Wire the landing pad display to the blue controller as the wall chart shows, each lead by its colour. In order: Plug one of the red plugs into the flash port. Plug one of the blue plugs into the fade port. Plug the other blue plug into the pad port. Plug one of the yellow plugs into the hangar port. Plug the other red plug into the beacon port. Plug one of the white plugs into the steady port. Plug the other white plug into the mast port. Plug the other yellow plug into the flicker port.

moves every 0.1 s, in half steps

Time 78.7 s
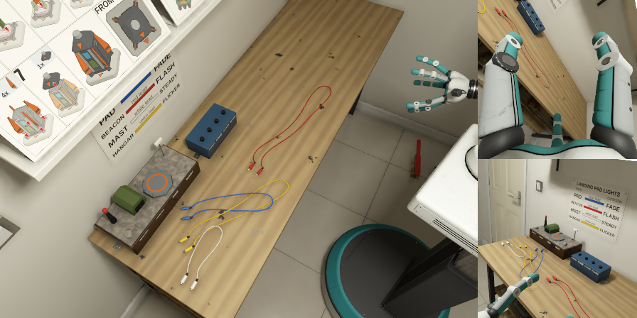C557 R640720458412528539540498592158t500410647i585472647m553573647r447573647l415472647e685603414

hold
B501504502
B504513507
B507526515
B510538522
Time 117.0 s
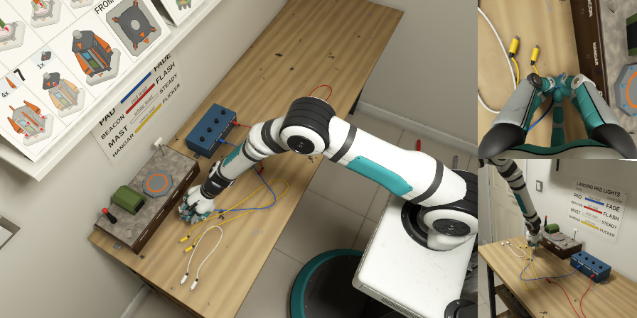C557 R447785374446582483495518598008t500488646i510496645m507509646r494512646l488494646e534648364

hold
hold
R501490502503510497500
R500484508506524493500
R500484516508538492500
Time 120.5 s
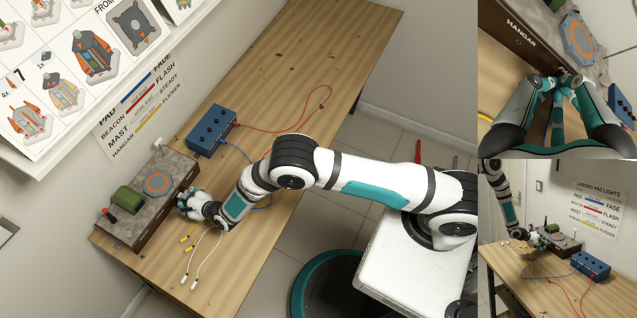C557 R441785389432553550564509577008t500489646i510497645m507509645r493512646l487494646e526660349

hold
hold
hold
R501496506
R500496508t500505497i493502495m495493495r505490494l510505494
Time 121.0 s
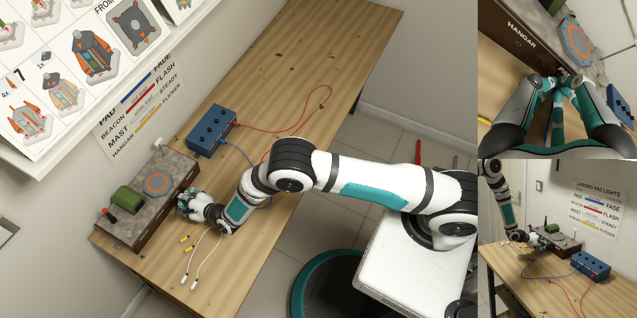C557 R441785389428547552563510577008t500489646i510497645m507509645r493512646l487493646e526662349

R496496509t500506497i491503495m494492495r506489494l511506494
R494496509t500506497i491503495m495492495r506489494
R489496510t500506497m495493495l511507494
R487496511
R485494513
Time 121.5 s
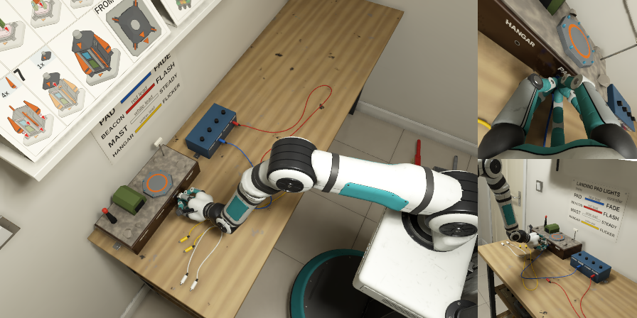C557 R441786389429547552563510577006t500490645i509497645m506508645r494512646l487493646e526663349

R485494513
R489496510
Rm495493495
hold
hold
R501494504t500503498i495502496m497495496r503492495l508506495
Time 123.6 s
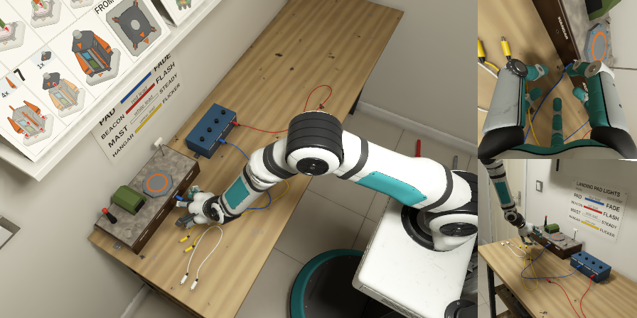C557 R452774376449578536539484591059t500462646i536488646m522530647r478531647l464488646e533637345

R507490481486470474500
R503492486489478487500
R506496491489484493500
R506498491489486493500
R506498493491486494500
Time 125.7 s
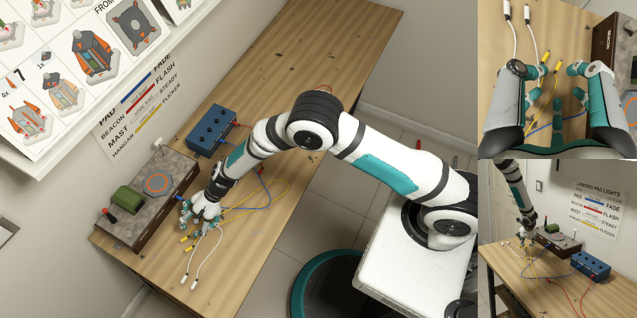C557 R454778363453583472473517595059t500462646i536488646m522530647r478530647l464488646e536640361

R493506496t500502500i498501500m498497500r502498500l502500500
R482516489500500502500t500505500i494502500m496494500r504495500l505502500
R477522486500498502500t500509500i491503500m494492500r506492500l508503500
R478522488t500510500i490503500m494491500r506491500l510503500
R480522489500498500500i495502500m497495500r503495500l506502500
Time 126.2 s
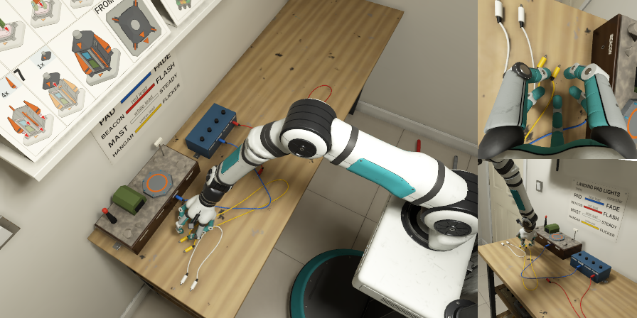C557 R449783360452583471472517595042t500471646i528491647m517523647r483524647l471491646e533646360

R482522489500498502500t500504500i495502500m497496500r503496500l505501500
R484524490500498502500t500501500i498501499m498498499r502498499l502500499
R486526490500498502500t500504499i493502497m495494497r504494497l506502498
R490524491t500502500i499500500m500499500r501499500l502501500
R495520495t500502499i497501499m498497499r502498499l502501499
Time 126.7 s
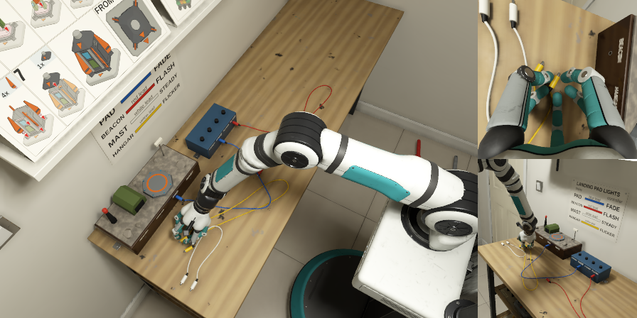C557 R444790357452583470470517594028t500476646i521493645m512517645r487518645l478493645e530654359

R497514497t500499500i502499501m502502501r499502501l498500501
R499510498t500499501r499501501l500500501
R500504500
Ri501500501
hold
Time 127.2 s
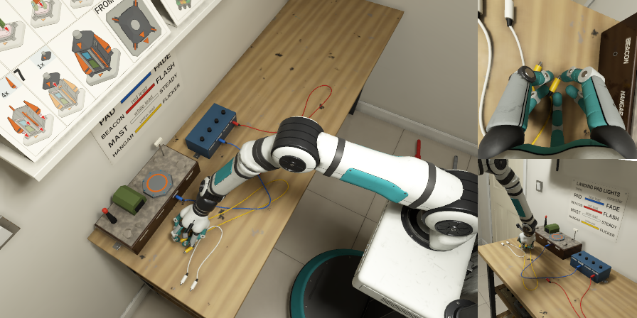C557 R443793357452582470470517594032t500475647i523492646m514519646r486519646l478493646e529657358

hold
R504502501t500504500i497501500m498498500r502497500l503501500
R506504501t500507500i494502500m496495500r504495500l506502500
R507506504t500510500i491503500m494492500r505492500l508503500
R505506503t500506500i490503500m494492500r502496500l508504500
R506506501t500506500i494502500m497496500r498500500l498501500
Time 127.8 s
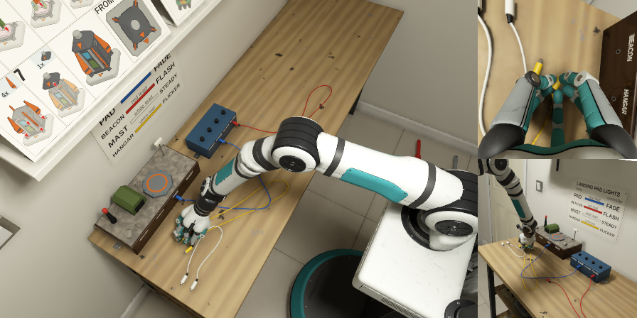C557 R444794357452582470471517594017t500484647i517495647m510514647r492514646l485493646e529658359

R506506501t500502499i498500499m499499499r499498500l500502500
R506506501t500505498i495502497m497496497r502494498l504504498
R508506502t500505497i494502496m496495496r502493498l505504498
R506506501i495502497m496495497
hold
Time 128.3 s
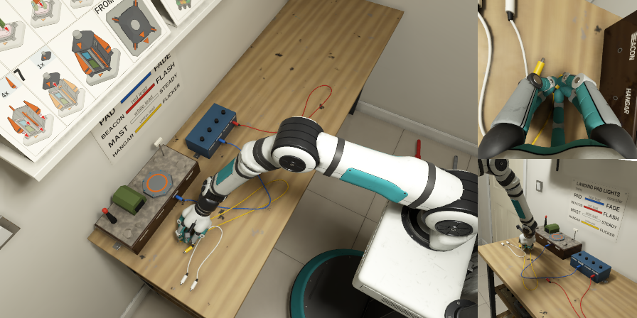C557 R445795358452582470470517594008t500488646i512496646m508509645r495512645l489493645e529658359

R506506501
hold
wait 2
R506500501
R506494501
R504482501
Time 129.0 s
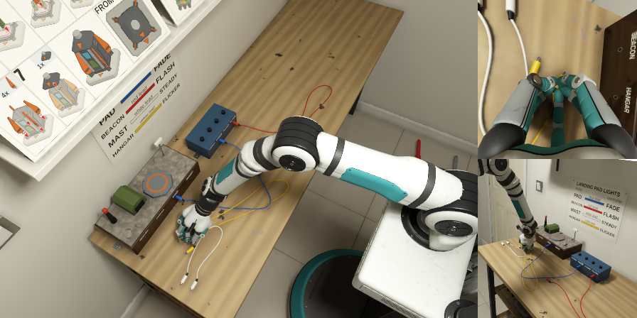C557 R445795358452582470471517594008t500488646i511496645m507509645r495512646l489494645e529658359

R502472500
R504466499
R504464499
R502466500
R502472500
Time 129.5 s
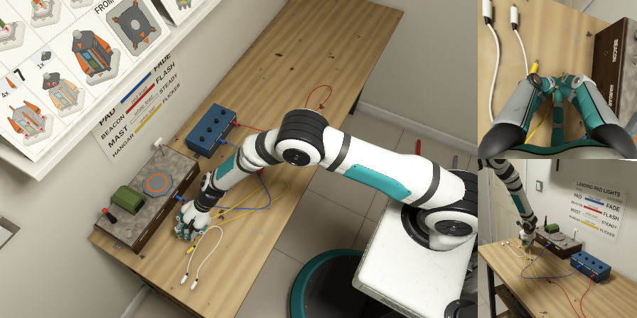C557 R445787358452582470471517594008t500488646i511496645m507509645r494512646l489494646e531651359

R504484501
R502492500
hold
hold
R500492502502510499500
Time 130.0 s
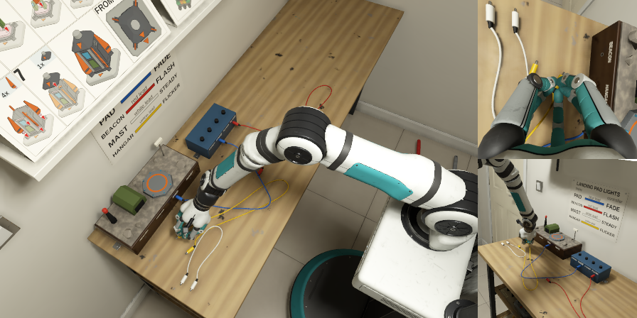C557 R445785358452582470471517594008t500488646i511496645m507509645r494512646l489494646e531650358

R497484503505526497500
R492484506509542498500
R487488511511552497500
R482494516514556495500
R479496518514556495500
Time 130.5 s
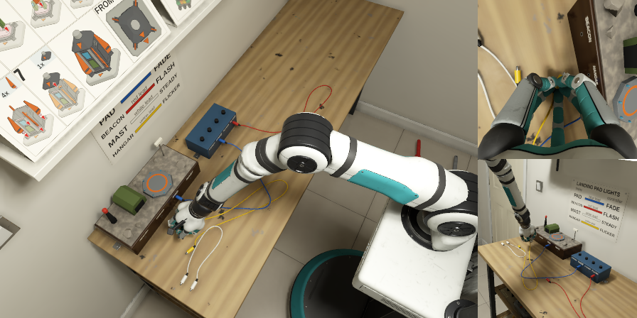C557 R441782361448586496509510599008t500488646i511496645m507509645r494512646l489494646e531645351

R485498513509542496500
R490498508506528501500
R492500508505522503500
R492500506505520503500
R495500505505520503500
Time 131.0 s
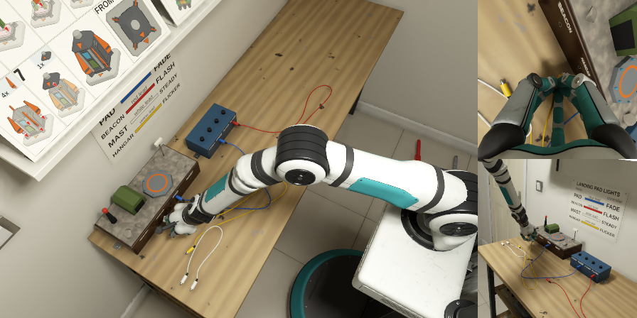C557 R437783364451585517539504592008t500488646i511496645m507509645r494512646l489494646e529647345

R492502508505526503500
R485504513505536503500
R485508513507538504500
R487508509505532503500
R493506504503522503500
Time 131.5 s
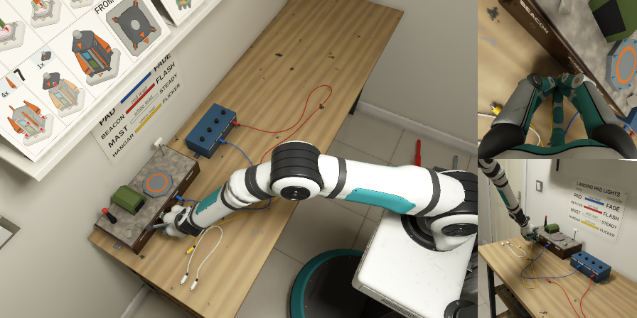C557 R433785368457583535564501577008t500488646i511496645m507509645r494512646l489494646e526654340

R497500503502512500500
hold
hold
R499500504502498507500
R492500506504496509500
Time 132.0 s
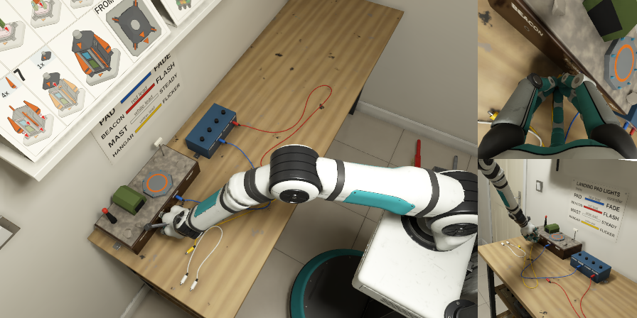C557 R432785368455581537566501575008t500488646i511496645m507509645r494512646l489494646e526655339

R490500508502496507500
R490498508
R492498508501500502500
R494496507503502505500
R499496504505502512500
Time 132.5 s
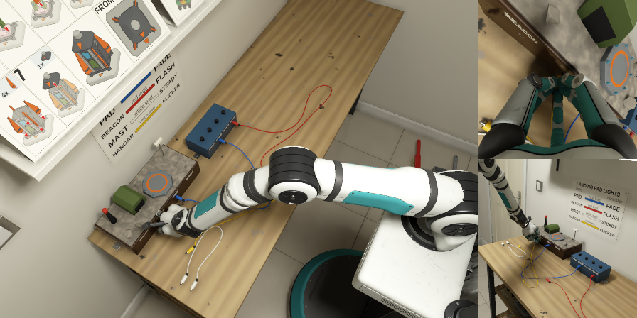C557 R429785370453579538565502576008t500488646i511496645m506509645r493512646l488494646e525658340

R501498502510500517500
R501498502511500521500
R501498502512500526500
R502498500516500529500
R500500500516500529500
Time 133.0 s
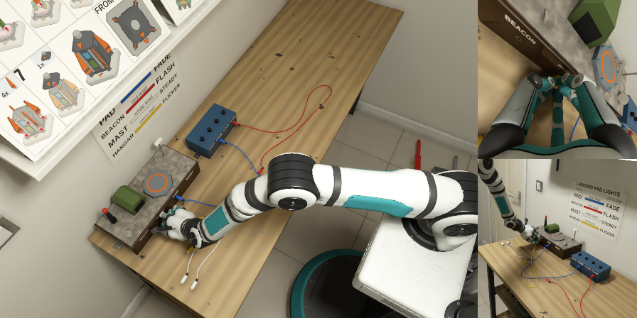C557 R430785370439564546565506576008t500489646i511496645m506509645r493512646l487494646e524660338

R500500500514500526500
R500498502514500526500
R500498502513500524500
hold
hold
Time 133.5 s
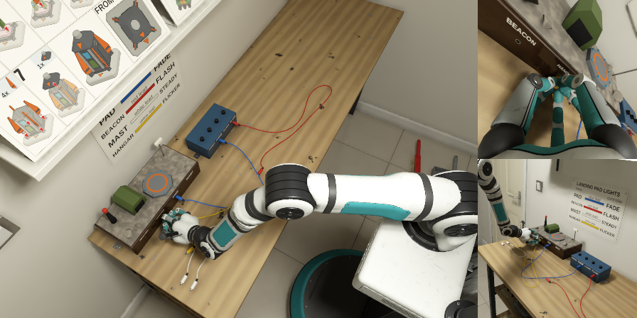C557 R430786370429547552563510577008t500489645i511496645m506509645r493512646l487494646e523667336

hold
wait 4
Rt500505497i493503496m496494496r505491494l510505494
R492494506t500506497i491503495m495493495r506489494l511506494
R490494508t500506497m495493495r506489494l511506494
R487492509l511506494
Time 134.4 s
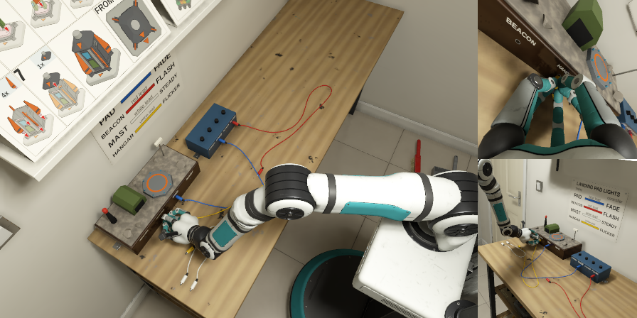C557 R430786370429547552563510577006t500490645i510497645m505508644r494512646l487494646e523667336

R485492511
R483492512
R483492512
Rt500502499i496501498m498497498r503493496l507504496
hold
hold
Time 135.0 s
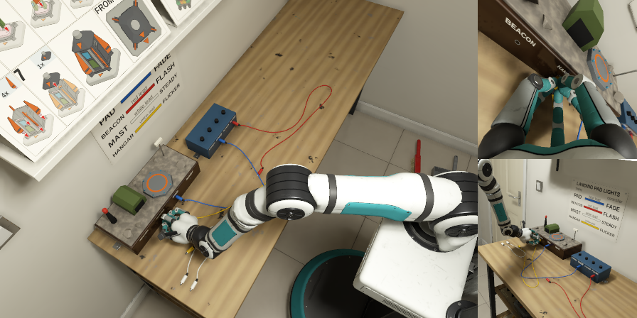C557 R429786370429548552563510577007t500490645i510497645m505508645r493512646l487494646e523668336

Rm498496498
R487490509
R494490507
hold
R492494508
R490494508
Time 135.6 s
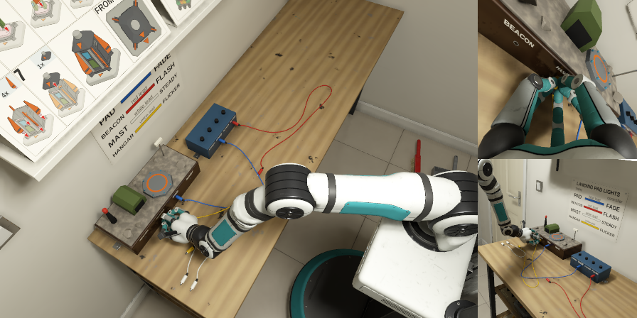C557 R429786371429547552563510577007t500490645i510497645m506508645r493512646l487494646e523667336

R493496504
R493492502
R493490504
R494490507
R496492509t500504498i494502497m497495497r504491496l509505496
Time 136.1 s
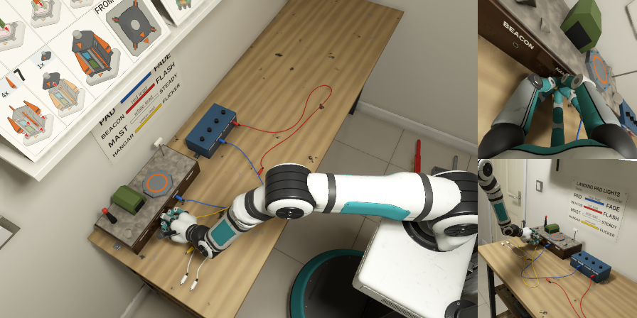C557 R428786371429547552563510577007t500490645i510497645m506508645r493512646l487494646e523667336

R496494509t500505497i493502496m496494496r505490495l510505495
R496496509i492503495m495493495r505490494l511506494
Rt500506497i491503495r506489494l512506494
R492496506501500502500r505490494
Ri492503495l511507494
R490494506m495493495
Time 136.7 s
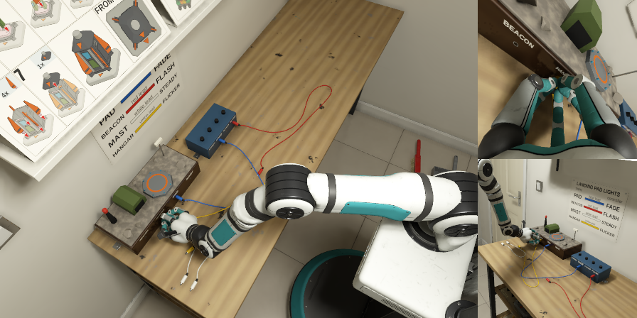C557 R429786371429547552563510577005t500490645i510497645m505508644r494511646l488493646e523667336

R490494508i491503495
Rr505489494
hold
hold
R499494504t500503498i495502496m497496497r503492495l508505495
R506494499t500490501i507498500m505506501r496503499l496501499
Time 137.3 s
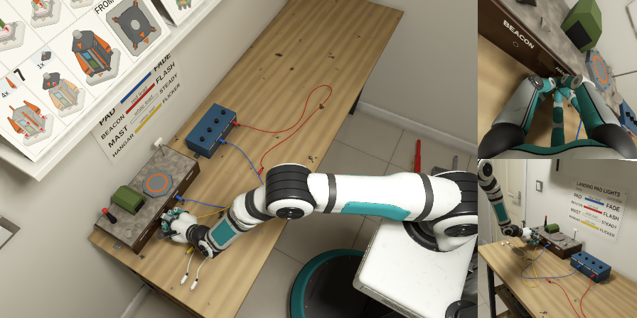C557 R429786371428547552563510577005t500490645i510497645m505508645r494511646l487493646e523667336

R509496498t500481501i521493501m513518502r487515500l482497500
R511496497t500478501i525492502m515521502r484518501l478495501
R514496493t500481501m512517502r484519502l478495501
R514492493r488514501l489497501
R514490493499500498500i504499500m503504500r492510500l496499500
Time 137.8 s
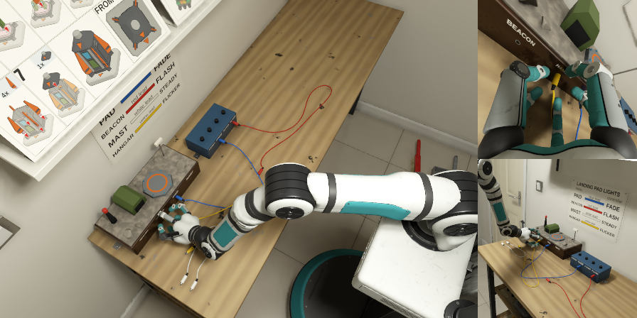C557 R431785369428546552563510577057t500464647i534489647m521529647r477531646l464488647e523666335

R516488492497498495500r495505500
R522478495499494485500r501498500
R534464502502488476500r504495500
R556454522503478462500
R579452540502472451500
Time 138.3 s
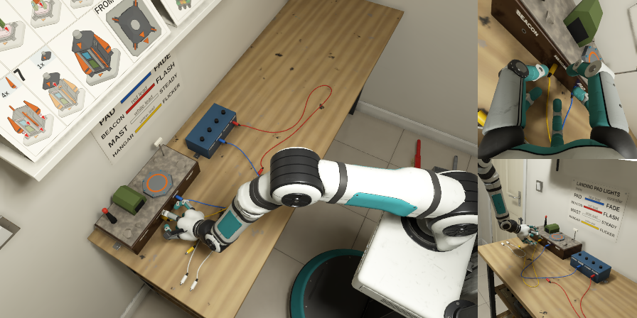C557 R439779369433559546556499583060t500463647i536488646m522530647r477532646l464488647e527650338

R589458557500470451500
R593466566497470452500
R592474570494470455500
R586478568493472463500
R560486550496480476500
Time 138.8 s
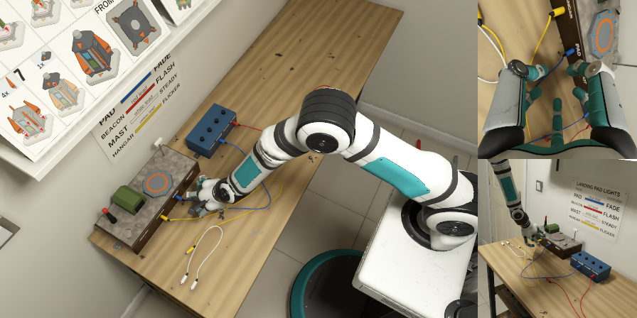C557 R461771384451582529529484594059t500463647i536489646m522530647r478531646l464488646e540629354

R531494526497490489500
R518498513498496493500
R516498512499498496500
R516498512499498498500
R516498512499496498500
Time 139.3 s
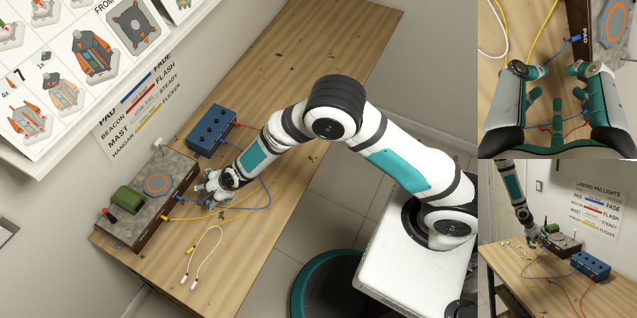C557 R468770390457587523520484597059t500463647i536489646m522530647r478531646l464488646e543627358

R516496510497496495500
R516496510497496495500
R514496512499496498500
R514498512499496498500
R516498510499496498500
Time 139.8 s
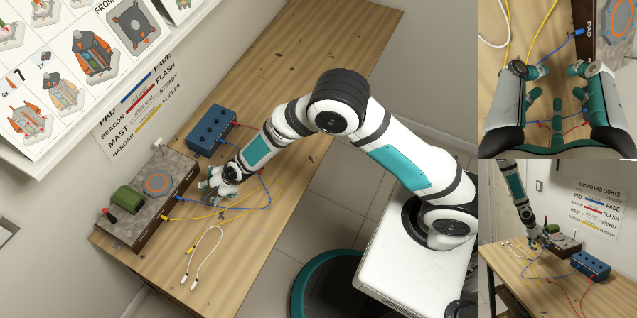C557 R471770392459589520515485598059t500463647i536489646m522530647r478531646l464488646e544626360

R516496512499496498500
R517498514499496496500
R517498514497496495500
R518496513497496495500
R528496521495492497500
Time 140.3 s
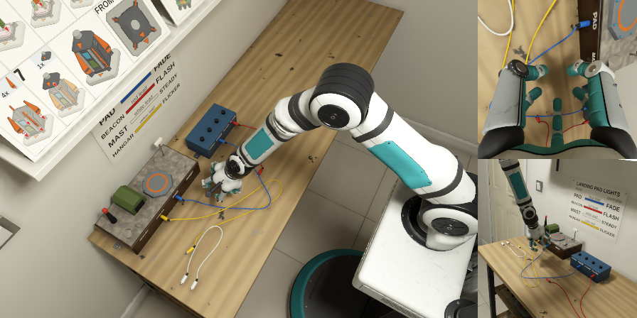C557 R475770395462591517512486598059t500463647i536489646m522530647r478531646l464488646e546625363

R541496535493486494500
R548496540489484493500
R555496546489482493500
R568498560485476492500
R581500573481470493500
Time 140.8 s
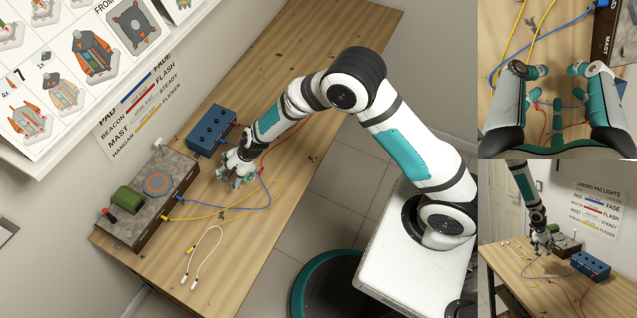C557 R486769405466594505497494600059t500463647i536489646m522530647r478531646l464488646e554623373

R587504581479468495500
R589506583480466499500
R587512581478462505500
R584518578477460511500
R572526567480458516500
